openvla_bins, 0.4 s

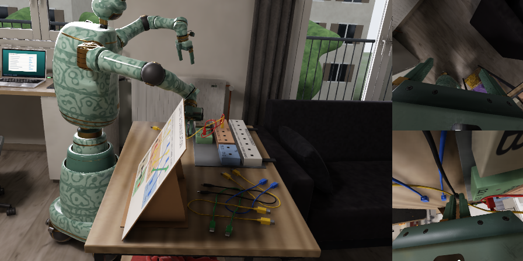R -35 10 1494, -4 89 -46, 100 5 2, 9. L -58 -422 2047, 14 85 50, 60 33 -73, 110. Base. Camera 582, 6 -93 -36

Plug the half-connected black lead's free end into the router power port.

130 78 112 172 158 135 0 128 128 128 128 128 128 255 128 128 128
